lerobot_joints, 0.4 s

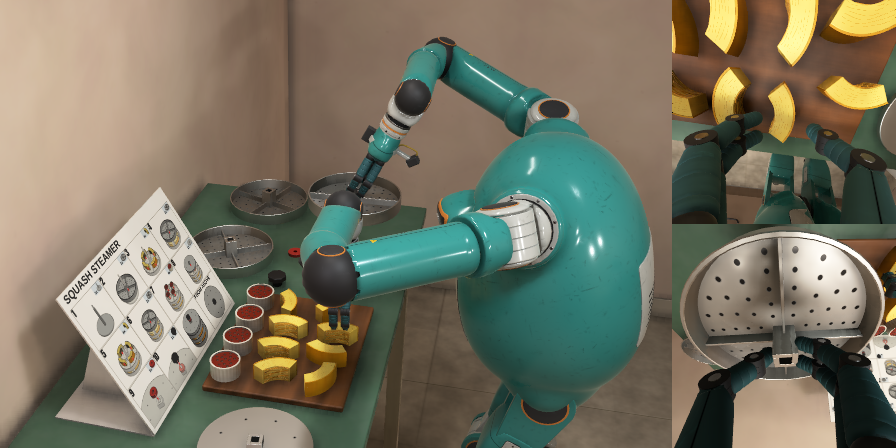R joints 101 53 -66 130 79 -89 -1, 394 -49 236, 44 11 -89, -20 98 3, 20, tips 0 -17 145, 12 20 146, -12 20 146. L joints 79 70 -73 131 -94 82 4, 335 193 79, 0 -1 -100, 27 -96 0, 48, tips 0 33 146, 12 -31 147, -12 -31 147. Torso joints 482. Base. Camera -160 1551 1097, 31 -82 -49, -93 -36 2
{"right_j1.pos": 101.4, "right_j2.pos": 52.7, "right_j3.pos": -65.7, "right_j4.pos": 129.8, "right_j5.pos": 79.5, "right_j6.pos": -89.1, "right_j7.pos": -1.3, "right_grip.pos": 16, "right_thumb_x.pos": 0.0, "right_thumb_y.pos": -17.3, "right_thumb_z.pos": 144.8, "right_index_x.pos": 11.5, "right_index_y.pos": 19.5, "right_index_z.pos": 146.2, "right_middle_x.pos": -11.5, "right_middle_y.pos": 19.5, "right_middle_z.pos": 146.2, "left_j1.pos": 79.0, "left_j2.pos": 69.9, "left_j3.pos": -73.0, "left_j4.pos": 131.1, "left_j5.pos": -94.2, "left_j6.pos": 81.7, "left_j7.pos": 4.3, "left_grip.pos": 38, "left_thumb_x.pos": 0.0, "left_thumb_y.pos": 33.4, "left_thumb_z.pos": 145.5, "left_index_x.pos": 11.5, "left_index_y.pos": -31.4, "left_index_z.pos": 146.8, "left_middle_x.pos": -11.5, "left_middle_y.pos": -31.4, "left_middle_z.pos": 146.8, "t1.pos": 481.5, "forward.pos": 0.0, "left.pos": 0.0, "turn_left.pos": 0.0}

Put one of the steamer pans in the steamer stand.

{"right_j1.pos": 100.2, "right_j2.pos": 52.9, "right_j3.pos": -66.2, "right_j4.pos": 130.7, "right_j5.pos": 77.9, "right_j6.pos": -88.4, "right_j7.pos": -0.7, "right_grip.pos": 4, "right_thumb_x.pos": 0.0, "right_thumb_y.pos": 7.4, "right_thumb_z.pos": 132.0, "right_index_x.pos": 11.5, "right_index_y.pos": -0.5, "right_index_z.pos": 138.2, "right_middle_x.pos": -11.5, "right_middle_y.pos": -0.5, "right_middle_z.pos": 138.2, "left_j1.pos": 79.0, "left_j2.pos": 69.9, "left_j3.pos": -73.0, "left_j4.pos": 131.1, "left_j5.pos": -94.2, "left_j6.pos": 81.7, "left_j7.pos": 4.3, "left_grip.pos": 38, "left_thumb_x.pos": 0.0, "left_thumb_y.pos": 32.9, "left_thumb_z.pos": 146.0, "left_index_x.pos": 11.5, "left_index_y.pos": -31.8, "left_index_z.pos": 146.9, "left_middle_x.pos": -11.5, "left_middle_y.pos": -31.8, "left_middle_z.pos": 146.9, "t1.pos": 481.6, "forward.pos": 0.0, "left.pos": -0.2, "turn_left.pos": 0.0}
